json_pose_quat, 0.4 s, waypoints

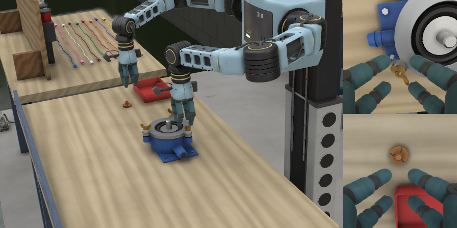R 478 -354 100, 0 0 -100, -3 -100 0, 17, tips 19 -17 131, 19 17 131, -19 17 131, -19 -17 131. L 435 99 122, -1 0 -100, -13 -99 0, 20, tips 19 18 131, 19 -18 131, -19 -18 131, -19 18 131. Base. Camera 1001 1622 907, -30 -86 -42, -93 35 -6
{"right": {"position": [0.478, -0.354, 0.100], "rotation": [0.000, -1.000, 0.014, 0.000], "gripper": 0.017, "thumb": [0.019, -0.017, 0.131], "index": [0.019, 0.017, 0.131], "middle": [-0.019, 0.017, 0.131], "ring": [-0.019, -0.017, 0.131]}, "left": {"position": [0.435, 0.099, 0.122], "rotation": [0.001, 0.998, -0.066, -0.003], "gripper": 0.020, "thumb": [0.019, 0.018, 0.131], "index": [0.019, -0.018, 0.131], "middle": [-0.019, -0.018, 0.131], "ring": [-0.019, 0.018, 0.131]}, "base": [0.000, 0.000, 0.000]}

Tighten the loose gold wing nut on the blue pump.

{"right": {"gripper": 0.018, "index": [0.019, 0.016, 0.131], "ring": [-0.019, -0.018, 0.131]}, "left": {"position": [0.432, 0.113, 0.122], "rotation": [0.002, 0.890, 0.455, -0.002], "thumb": [0.019, 0.019, 0.131], "ring": [-0.019, 0.019, 0.131]}}
